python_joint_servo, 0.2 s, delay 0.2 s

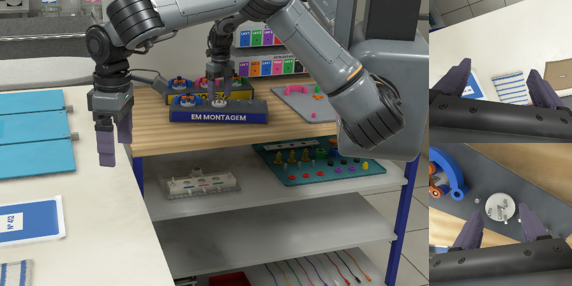R joints -39 129 12 91 -55 28 -19, 472 -521 88, 0 0 -100, -69 -73 0, 60. L joints 138 -6 126 78 74 52 -154, 529 415 306, 0 0 -100, 0 100 0, 94. Torso joints 381. Base. Camera 190 1344 770, 14 -90 -42, -99 -17 2
right.servo_j([-0.678, 2.247, 0.206, 1.596, -0.963, 0.494, -0.325])
right.gripper.move(0.060)
left.servo_j([2.413, -0.110, 2.200, 1.364, 1.293, 0.915, -2.680])
left.gripper.move(0.094)
torso.move(0.381)
base.move(0.000, 0.000, 0.000)

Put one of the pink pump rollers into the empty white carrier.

right.servo_j([-0.412, 2.154, 0.104, 1.729, -1.117, 0.465, -0.217])
right.gripper.move(0.027)
